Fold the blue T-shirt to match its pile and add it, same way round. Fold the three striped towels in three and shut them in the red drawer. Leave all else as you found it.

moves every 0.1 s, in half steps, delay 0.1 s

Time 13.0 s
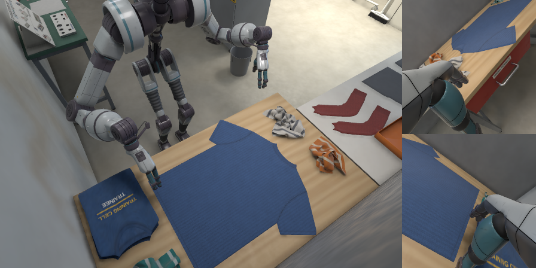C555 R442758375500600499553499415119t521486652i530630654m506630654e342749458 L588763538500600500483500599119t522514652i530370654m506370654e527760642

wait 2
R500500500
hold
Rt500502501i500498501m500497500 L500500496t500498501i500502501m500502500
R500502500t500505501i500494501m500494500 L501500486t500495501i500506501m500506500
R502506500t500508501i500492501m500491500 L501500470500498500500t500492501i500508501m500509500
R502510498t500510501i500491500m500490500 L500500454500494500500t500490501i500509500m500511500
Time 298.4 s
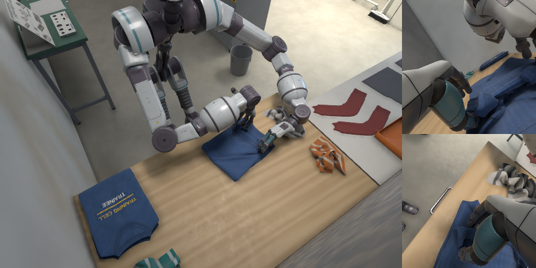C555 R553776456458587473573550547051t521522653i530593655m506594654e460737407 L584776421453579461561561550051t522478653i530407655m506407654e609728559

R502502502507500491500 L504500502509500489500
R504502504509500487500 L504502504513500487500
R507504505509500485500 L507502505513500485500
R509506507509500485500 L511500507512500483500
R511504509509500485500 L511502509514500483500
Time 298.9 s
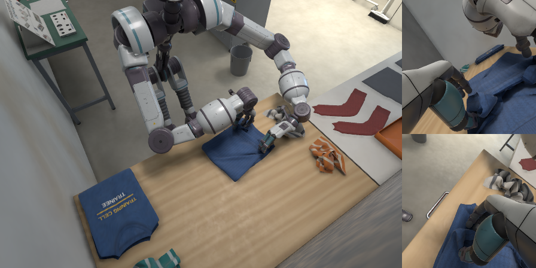C555 R555777457466592479577540549051t521522653i530593655m506594654e455740408 L586777422462587468567550555051t522478653i530407655m506407654e612723559

R513504511509500487500 L515502511514500483500
R515504513509500487500 L515502513515500485500
R519504514507500487500 L517500512513500487500
R524504516507500489500 L520502516509500489500
R526504520505500491500 L524502518507500491500e511478507
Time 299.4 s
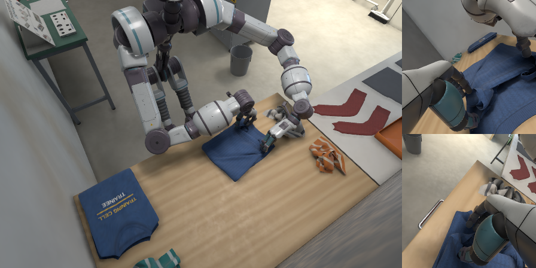C555 R559778460478596486581527552051t521522653i530593655m506594654e451744410 L590778425475595479573533560051t522478653i530407655m506407654e615716558

R526504520505500491500 L524502520507500491500e509478507
R526502520505500491500 L524502518507500491500e507482505
R528502520505500491500 L524502518507500491500e507484505
R522500518505500491500 L522500518509500491500
R515492513507502487500 L520490516509500489500
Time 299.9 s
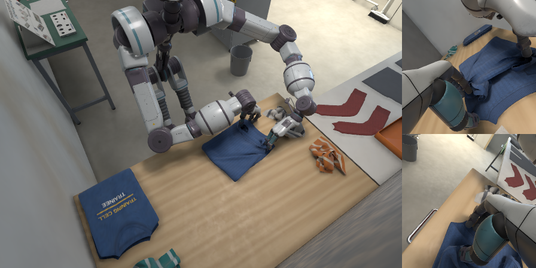C555 R566779466485598491583518553051t521522653i530593655m506594654e453746413 L597779430483597486575522562051t522478653i530407655m506407654e617711560

R507482507507504487500 L515480513507500491500
R500474504505504489500 L511474509505500493500
R500468502503502492500 L507468507504500496500
R500466502503502494500 L504466504504500496500
R500466502504502496500 L504466504
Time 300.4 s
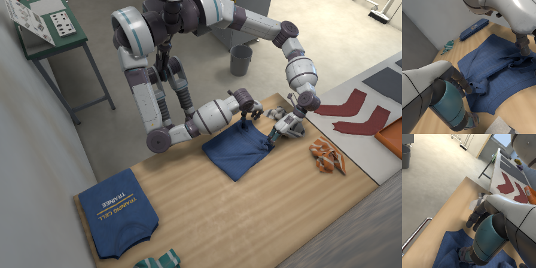C555 R569774468494600496585508552051t521522653i530593655m506594654e451748414 L601774434490599491576514563051t522478653i530407655m506407654e619706562

R500466502504502496500 L502466502502500498500
R500466500504502496500 L502464502502500498500
R500464500504502496500 L500464500e508476497
R498466500 L500468500502500498500e506480497
R498470500502502498500 L502470500e504486498
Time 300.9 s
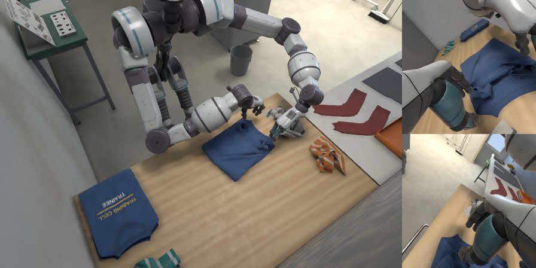C555 R569765468498600499586502550051t521522653i530593655m506594654e451747413 L601765434492599493576511564051t522478653i530407655m506407654e621702562

R500476500502502498500 L500476502502500500500
R500480500 L500482502502500500500
R500488502 L500488500
hold
R500500500
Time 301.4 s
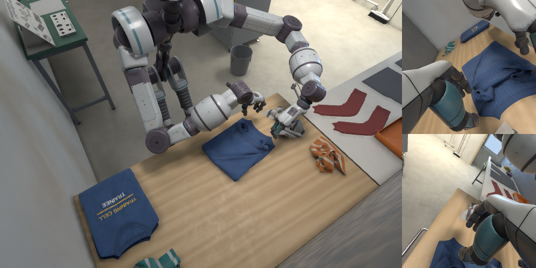C555 R569759468500600500587500549051t521522653i530593655m506594654e451745412 L602759435493600494577509564051t522478653i530407655m506407654e622699562

hold
hold
R495500494t500505500i500496500m500497500 L493500495t500496500i500504500m500503500
R489500489500500498500t500508500i500493500m500493500 L485500489502500498500t500492500i500508500m500507500
R482502482t500511500i500490500m500490500 L476500484t500490500i500510500m500510500
R478502476t500511500i500489500m500489500 L468500481502500498500t500489500i500511500m500511500
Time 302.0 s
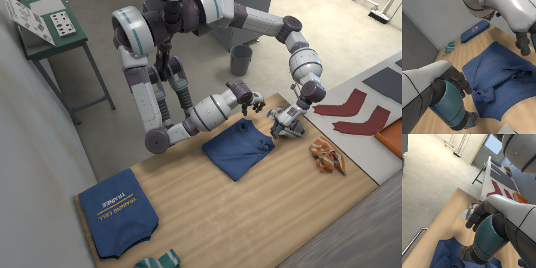C555 R568758467500600500587500549044t522526653i530589655m506591654e450745411 L600759433493600495577508564044t522474653i530411655m506410654e622699561

R473502470t500510500i500489500m500489500 L464502477502500498500t500489500i500506500m500511500
R471502471t500503500i500494500m500495500 L459504474502500496500t500497500i500506500m500505500
R471506469t500502500i500496500m500496500 L459506474502500496500t499497500i500504500m500504500
R471506469i500498500m500499500 L459506474504500498500t500498499i500503499e499502466
R469508469t500508498i500493498m500497499 L459508474504500498500t500490498i500506498m500504499e499500464
